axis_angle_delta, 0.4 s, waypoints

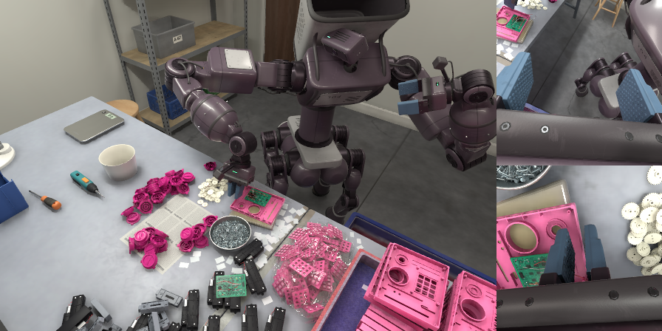R 585 -459 58, 27 -20 -94, -58 -81 0, 15. L 567 41 359, -45 -82 -37, -89 45 9, 94. Camera 1319 -507 806, -75 9 -65, 13 99 -1

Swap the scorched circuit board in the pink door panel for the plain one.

right position: -0.2 5.9 1.8; rotation: -0.18 0.89 0.42 0.4; gripper: 7.1
left position: 0.0 0.0 0.0
